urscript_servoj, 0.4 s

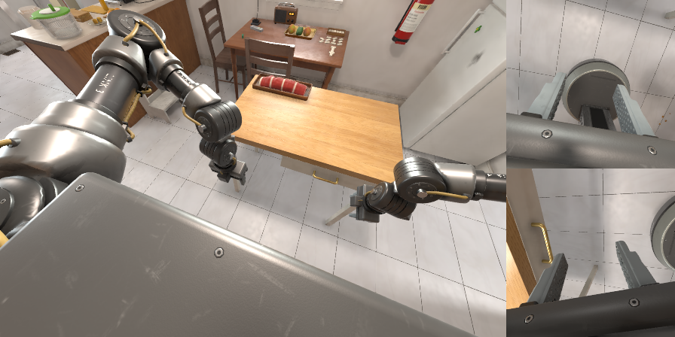R joints 88 35 -120 121 -61 -34 72, 459 -241 915, 29 0 -96, -94 -17 -29, 60. L joints 97 28 -120 139 -67 -24 16, 370 202 974, 14 -5 -99, 0 -100 5, 60. Torso joints 839. Base. Camera 115 26 1521, 50 20 -84, 37 -93 0
servoj([1.5370, 0.6041, -2.0988, 2.1171, -1.0592, -0.5911, 1.2630]) # right
rq_move(115) # right
servoj([1.6899, 0.4920, -2.0929, 2.4274, -1.1614, -0.4207, 0.2777]) # left
rq_move(117) # left
set_torso([0.839])
set_base([0.000, 0.000, 0.0000])

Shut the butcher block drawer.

servoj([1.5630, 0.6341, -2.1008, 2.1774, -1.0921, -0.5660, 1.2904]) # right
set_base([0.000, 0.000, 0.0005])
